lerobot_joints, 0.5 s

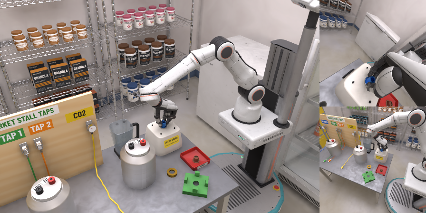R joints 10 33 88 -54 112 119, 532 -167 166, 0 0 -100, -94 -34 0, 20, tips 23 45 176, 34 85 178, 9 87 179, -14 61 79, -31 60 72. Torso joints 463. Base. Camera 1150 932 1120, -40 -73 -56, -88 48 0
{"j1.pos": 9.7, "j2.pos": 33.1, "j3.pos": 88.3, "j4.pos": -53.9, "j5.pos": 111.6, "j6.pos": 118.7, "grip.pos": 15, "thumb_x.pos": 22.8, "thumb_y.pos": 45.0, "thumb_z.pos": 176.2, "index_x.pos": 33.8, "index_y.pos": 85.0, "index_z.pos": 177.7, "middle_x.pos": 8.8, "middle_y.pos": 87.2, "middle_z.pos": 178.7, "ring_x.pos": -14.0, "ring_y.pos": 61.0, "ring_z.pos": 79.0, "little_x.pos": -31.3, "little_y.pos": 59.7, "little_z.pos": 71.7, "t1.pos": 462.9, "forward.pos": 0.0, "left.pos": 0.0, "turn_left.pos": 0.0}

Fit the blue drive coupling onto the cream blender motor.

{"j1.pos": 9.7, "j2.pos": 32.6, "j3.pos": 88.0, "j4.pos": -54.4, "j5.pos": 112.7, "j6.pos": 117.9, "grip.pos": 26, "thumb_x.pos": 22.9, "thumb_y.pos": 35.3, "thumb_z.pos": 176.4, "index_x.pos": 34.0, "index_y.pos": 95.8, "index_z.pos": 177.8, "middle_x.pos": 8.8, "middle_y.pos": 97.6, "middle_z.pos": 177.8, "ring_x.pos": -14.0, "ring_y.pos": 60.0, "ring_z.pos": 81.1, "little_x.pos": -31.3, "little_y.pos": 58.7, "little_z.pos": 73.7, "t1.pos": 462.9, "forward.pos": 0.1, "left.pos": 0.1, "turn_left.pos": 0.0}
